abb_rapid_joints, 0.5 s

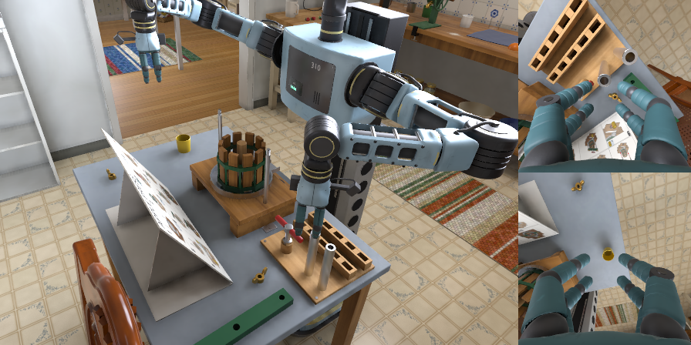R joints 115 68 -95 98 -78 106 -43, 452 -350 291, 0 0 -100, -26 -97 0, 38, tips 19 -27 131, 19 27 131, -19 26 131, -19 -26 131. L joints 119 85 -116 127 -87 91 86, 368 329 165, 0 0 -100, 71 71 0, 33, tips 18 25 131, 19 -24 131, -19 -24 131, -19 25 131. Torso joints 629. Base. Camera 807 749 734, -47 -66 -59, -83 56 4
T_ROB_R: MoveAbsJ [115.3,67.9,-95.3,98.3,-77.8,106.2,-43.2], vmax, fine, tool0;
T_ROB_R: g_MoveTo 37.7;
T_ROB_R: Set_thumb [18.7,-27.2,131.5];
T_ROB_R: Set_index [18.6,26.7,131.3];
T_ROB_R: Set_middle [-18.6,26.4,131.4];
T_ROB_R: Set_ring [-18.6,-26.2,131.2];
T_ROB_L: MoveAbsJ [119.4,85.3,-116.5,126.9,-86.7,90.9,86.3], vmax, fine, tool0;
T_ROB_L: g_MoveTo 33.1;
T_ROB_L: Set_thumb [18.5,24.9,131.2];
T_ROB_L: Set_index [18.6,-24.4,130.9];
T_ROB_L: Set_middle [-18.6,-24.2,130.8];
T_ROB_L: Set_ring [-18.6,24.7,131.1];
Set_torso [629.4];
Set_base [0.0,0.0,0.0];

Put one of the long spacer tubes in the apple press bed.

T_ROB_R: g_MoveTo 37.3;
T_ROB_R: Set_thumb [18.7,-27.0,131.5];
T_ROB_R: Set_index [18.6,26.4,131.2];
T_ROB_R: Set_middle [-18.6,26.3,131.5];
T_ROB_R: Set_ring [-18.6,-26.5,131.2];
T_ROB_L: MoveAbsJ [117.3,85.2,-117.7,127.1,-88.8,88.4,86.5], vmax, fine, tool0;
T_ROB_L: g_MoveTo 34.1;
T_ROB_L: Set_thumb [18.5,25.5,131.1];
T_ROB_L: Set_index [18.6,-24.9,130.7];
T_ROB_L: Set_middle [-18.6,-24.7,130.6];
T_ROB_L: Set_ring [-18.6,25.5,130.9];
Set_base [0.1,-0.1,0.0];
